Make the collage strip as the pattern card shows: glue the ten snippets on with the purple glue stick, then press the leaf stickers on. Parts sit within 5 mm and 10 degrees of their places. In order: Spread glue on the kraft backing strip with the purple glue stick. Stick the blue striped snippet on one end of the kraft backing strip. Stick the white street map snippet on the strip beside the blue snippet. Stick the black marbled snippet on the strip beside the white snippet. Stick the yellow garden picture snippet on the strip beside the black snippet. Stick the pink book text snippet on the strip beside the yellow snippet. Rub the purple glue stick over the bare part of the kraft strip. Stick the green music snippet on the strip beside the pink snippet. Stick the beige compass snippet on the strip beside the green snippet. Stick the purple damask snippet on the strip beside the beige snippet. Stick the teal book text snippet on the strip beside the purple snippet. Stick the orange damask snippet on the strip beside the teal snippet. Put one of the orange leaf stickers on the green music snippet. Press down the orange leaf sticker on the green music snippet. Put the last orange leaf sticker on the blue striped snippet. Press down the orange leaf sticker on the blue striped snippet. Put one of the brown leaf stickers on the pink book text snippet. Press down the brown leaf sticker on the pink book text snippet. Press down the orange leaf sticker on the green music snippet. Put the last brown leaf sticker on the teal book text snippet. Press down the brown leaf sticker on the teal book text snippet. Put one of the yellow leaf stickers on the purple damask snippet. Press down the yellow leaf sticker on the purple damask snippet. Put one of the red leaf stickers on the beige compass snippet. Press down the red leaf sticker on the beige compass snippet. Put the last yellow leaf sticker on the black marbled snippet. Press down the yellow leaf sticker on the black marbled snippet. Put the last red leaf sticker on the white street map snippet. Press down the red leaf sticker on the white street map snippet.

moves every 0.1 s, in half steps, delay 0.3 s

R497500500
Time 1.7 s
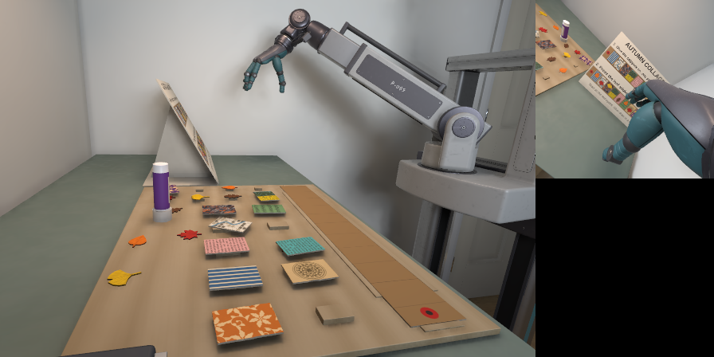C515 R499493505500600501407500463093t515490622i521603619m504605623r487605619l472601598e544456512

hold
R499502498
Re502500499
Re502498499
Re500498500
Re502498499
Re503496500
Re503494498
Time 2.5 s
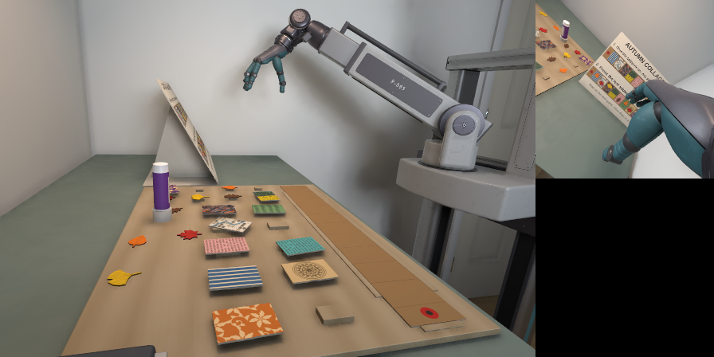C515 R499493505500600501407500463093t515490622i521603619m504605623r487605619l472601598e544456512

R497502500e502494499
Re502494499
Re503494500
Re503494498
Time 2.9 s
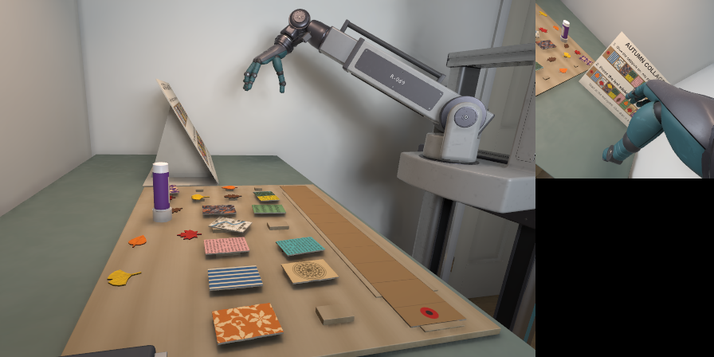C515 R499494505500600501407500463093t515490622i521603619m504605623r487605619l472601598e544455512

Re503492498
Re504492499
Re503490498
Re504492499
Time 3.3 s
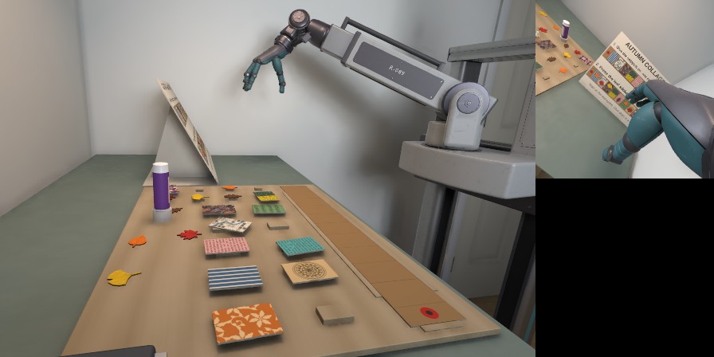C515 R499494505500600500407500463093t515490622i521603619m504605623r487605619l472601598e545454512

Re503492498
R500500500e504492499
Re504490499
Re502494499
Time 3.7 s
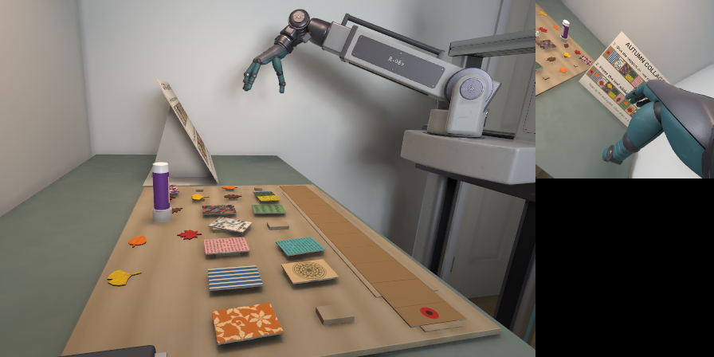C515 R499494505500600500407500463093t515490622i521603619m504605623r487605619l472601598e545452511

Re502494499
Re500496497
Re502494499
R499498498e500496500
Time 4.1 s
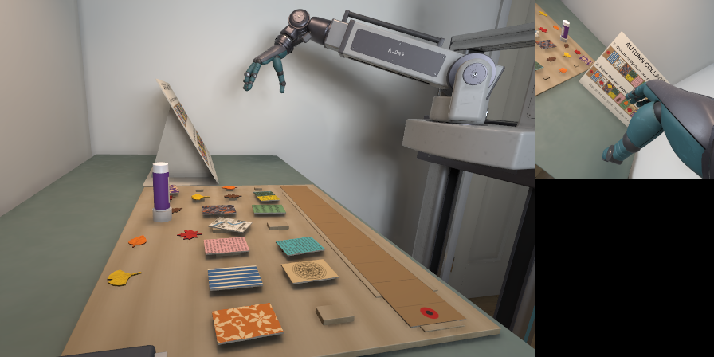C515 R499494505500600501407500463093t515490622i521603619m504605623r487605619l472601598e546451511

hold
hold
hold
hold
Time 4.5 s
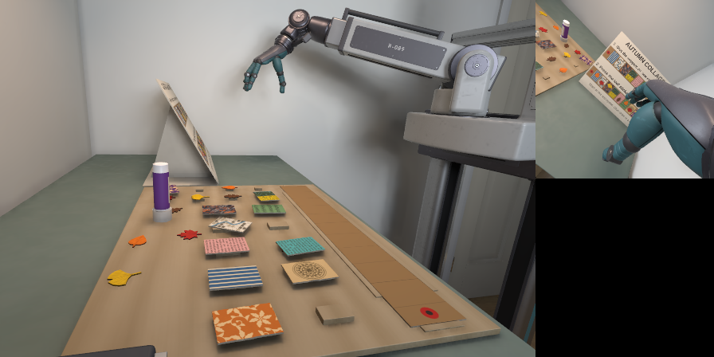C515 R499494505500600500407500463093t515490622i521603619m504605623r487605619l472601598e546450511

hold
R497500500
Rr500497501
Ri501500500m501500500r500478503l501490505
Ri502500500m502500500r501450493l503466506
Ri502500500r503435467l507442491
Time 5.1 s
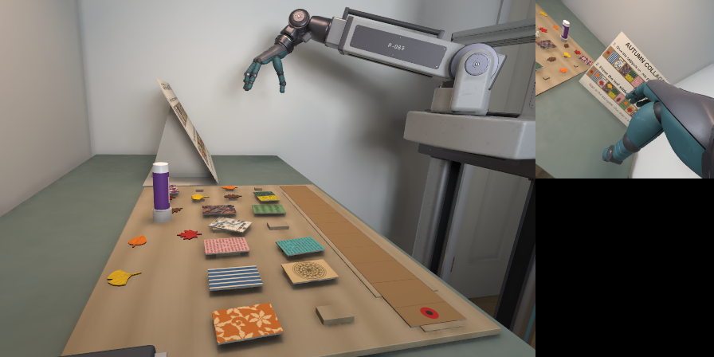C515 R499494505500600501407500463093t515490622i521603619m504605623r487605619l472601598e546450511

Rr503452460l508446473
Rr502479469l506465468
Rr501494485
Rr501497493l502498493
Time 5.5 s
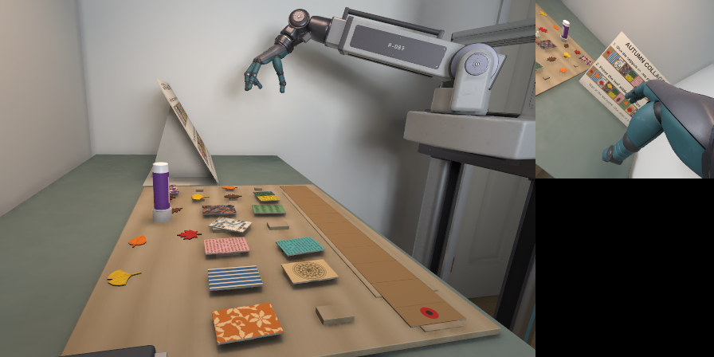C515 R499494505500600501407500463093t515490622i523603619m506605623r490538595l477546594e546450511

R495502494t500503500i500498501m500498500l501499496
R489506476t500506500i500495502m500494500
R483512455t500509500i500492502m500491500
R476516435500498500500t500510500i500491503m500489500r500500499l501500499
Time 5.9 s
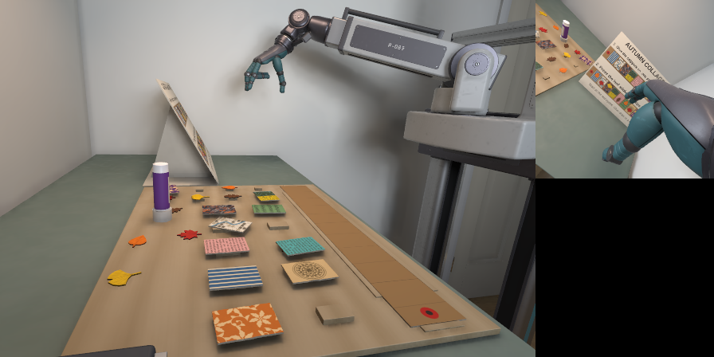C515 R499494505500600501407500463093t515491622i523603619m506605623r491532580l481533573e546450511

R471520422500496500500t500511500i500491502m500489500
R466524408t500511500i500492502m500489500
R462526401500498500500t500510500i500492501m501490500
R460526395500496500500i500493500m501495500
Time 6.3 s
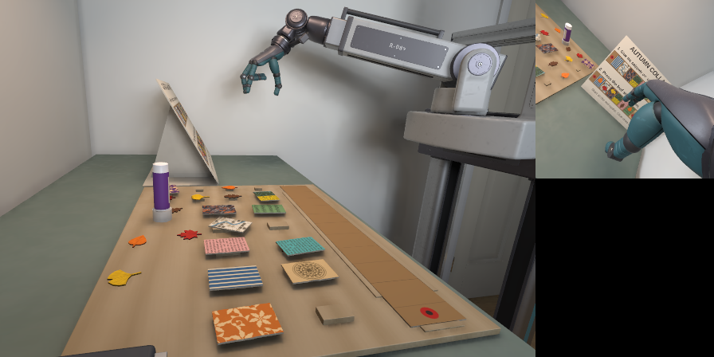C515 R494497492500600501407500462075t515502622i523593622m506593623r491531578l481532571e542452501

R460528395t500499500i500496500m500497500
R461528396498496501500t500499500i500497500
R463528395t499500500
R461528396497498500500t500500499m500499500
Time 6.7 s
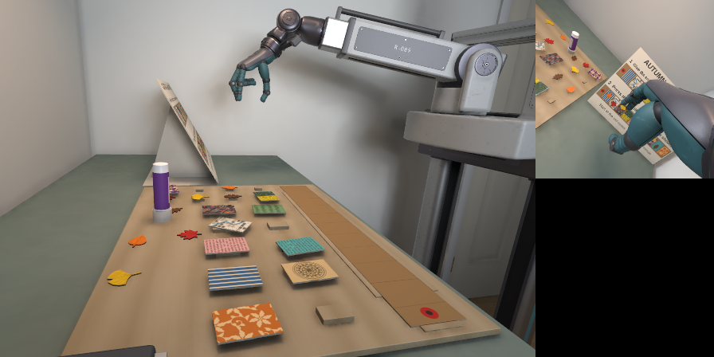C515 R488501474500600501408501460057t515512622i523584623m507584623r491531578l481532571e537455489

R461526396497496500500t500509499i500495500m500494499r500499498l501500499
R460528395t500502500i501500500m500499500r500500499l501500500
R460528395498496501500t500506500i500499500m500497500l501500499
R461528396t500497500i500503500m500503500r500500501l500500501
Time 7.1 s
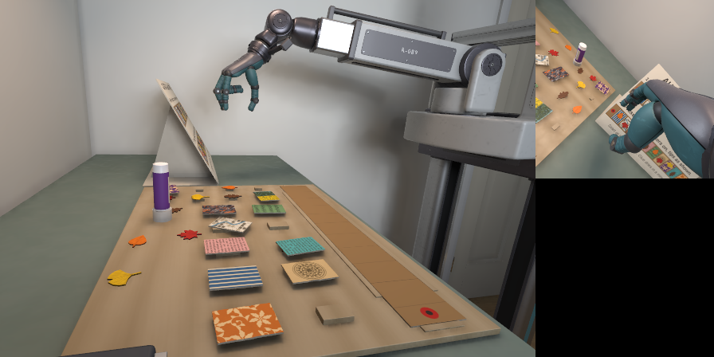C515 R480508450501600501409501458054t515512622i523581623m506582623r491531578l482532570e527461468

R461528396498498501500t500498500
R461526396498496501500
R461528396
R461528396500496500500
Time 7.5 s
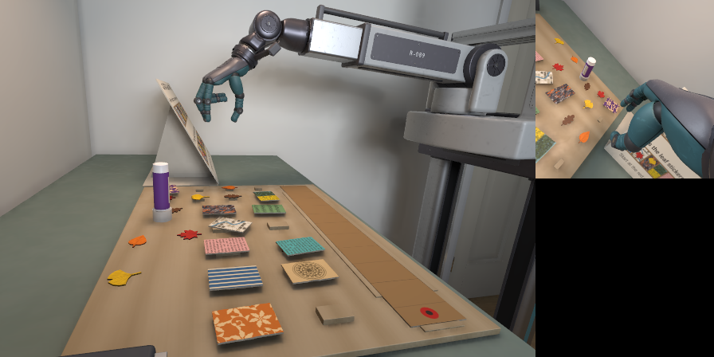C515 R472514428500600500410501456053t515514622i523582623m506582623r491531578l481532570e519465450

R460526397
R461526399498498501500
R463526405498498501500
R469522416498496501500
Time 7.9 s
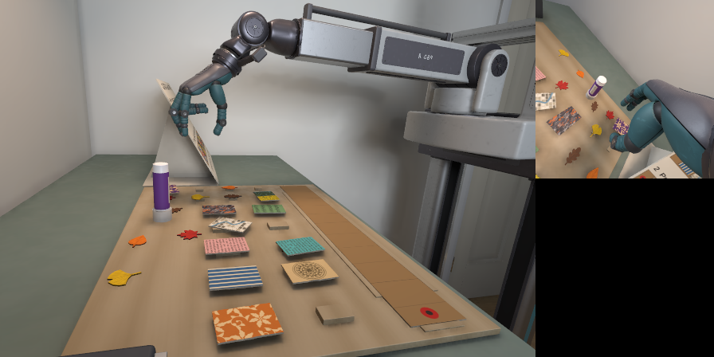C515 R465519406501600501411501454054t515513622i523583623m506583623r492531579l481532571e510470431

R471518429
R476516443
R481512459
R491506479
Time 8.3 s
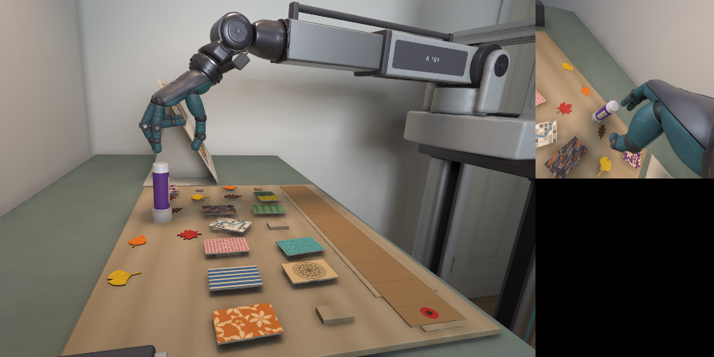C515 R458524388500600501412501452054t515513622i523583623m506583623r492531579l481532571e503474415

hold
R500498503
hold
hold
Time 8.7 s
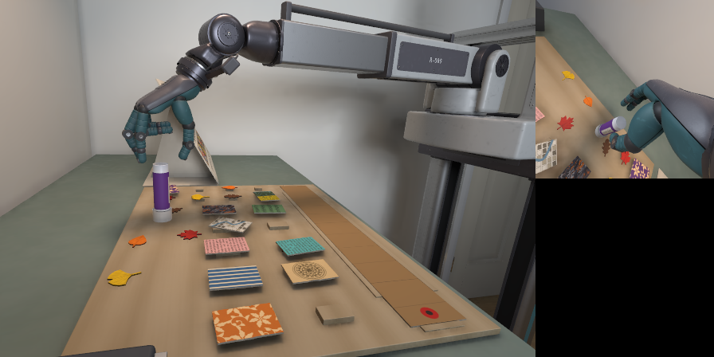C515 R456526382500600501412500452054t515513622i523583623m506583623r492531579l481532571e501476410

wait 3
R497498502
hold
hold
R500500503
hold
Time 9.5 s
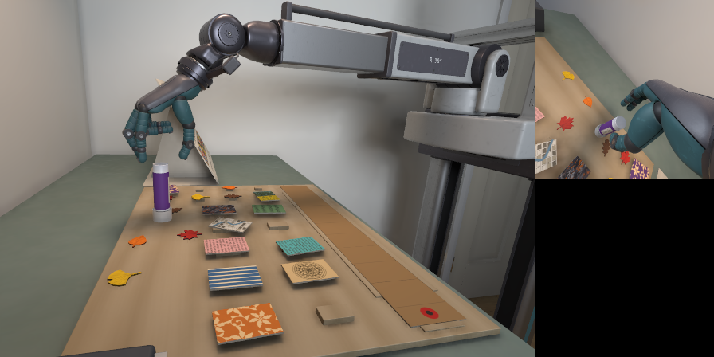C515 R456525382500600500412500452054t515513622i523583623m506583623r492531579l481532571e501475410

R498502504499498498500t500502500i500499500m500498500
R493502508t500505500i500496500m500494500
R490510510t500509500i500492500m500491500
R493530508t500510500i500490500m500490500
R497548502i500490500m500489500
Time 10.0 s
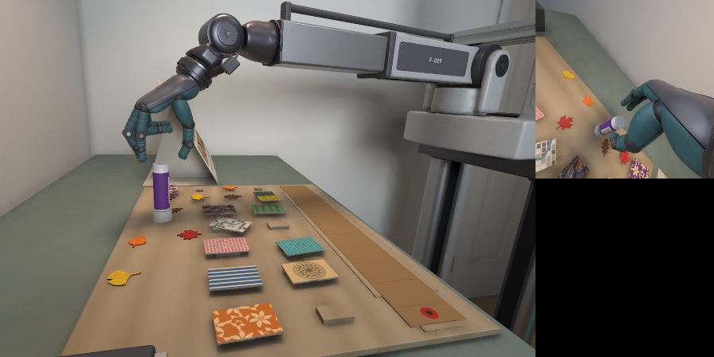C515 R456526383500600500413500451051t515515622i523581623m506580623r492531579l481532571e500476411

R498554501i500490500m500489500
R498550501t500503500i500490499m500489500
R500540503t500506500m500496500
R501528502t500509500i500494499m500496500
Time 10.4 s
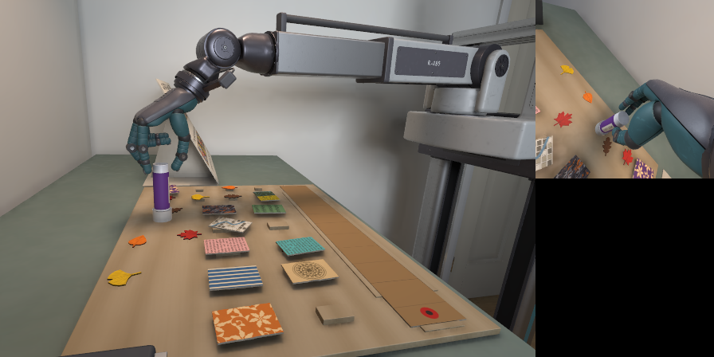C515 R455534383501600500413500451029t515524622i523569623m506567623r492531579l481532571e499483412

Rt500501499i500501500m500499499r500500499
R500506500t501507497i499496499m500494497r500499497l501500498
Rt502515494i498491498m500490495r500499496l502499496
Rt503519494i498490498m499489496r500499496
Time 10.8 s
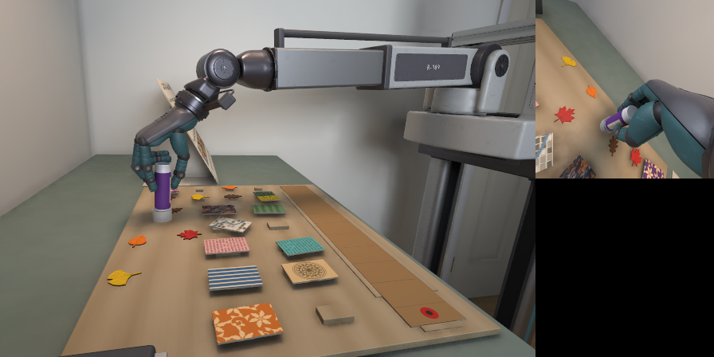C515 R455539383500600500413500451021t515527622i524564623m506563623r492531578l481532571e499488412

Rt503519494i499490498r500499496l502500496
Rr500499496l502500496
R501496502i499489497m500490496r500499496l501500496
R501482502500498500500r500499496l501499496
